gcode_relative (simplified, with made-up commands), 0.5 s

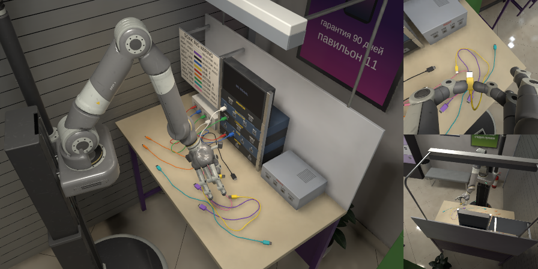R 541 -115 193, 43 -34 -83, -47 -87 11, 9, tips 0 -18 158, 30 95 176, 0 14 160, -30 95 176. Camera 146 -994 1338, 25 68 -69, 94 -35 0

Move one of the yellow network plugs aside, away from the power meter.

G91 G1 X-26.2 Y-72.8 Z-23.7 A0.2 B-0.1 C-20.2 S0.0
